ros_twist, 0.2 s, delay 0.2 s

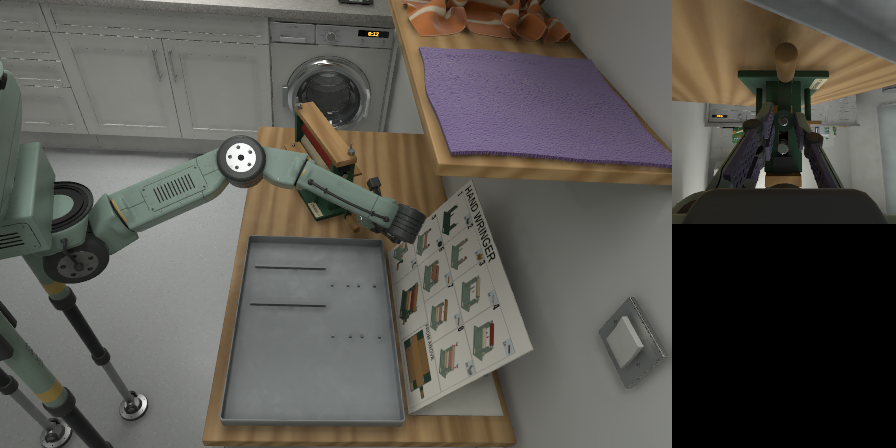R 853 58 99, -7 86 -51, -100 -7 0, 24. Base. Camera 447 -708 890, 30 64 -71, 93 -36 7

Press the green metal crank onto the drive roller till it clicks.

twist: {linear: {x: -0.001, y: 0.017, z: 0.003}, angular: {x: 0.01, y: -0.07, z: 0.00}}
gripper: {position: 0.000}
cmd_vel: {linear: {x: 0.000, y: 0.000}, angular: {z: 0.00}}
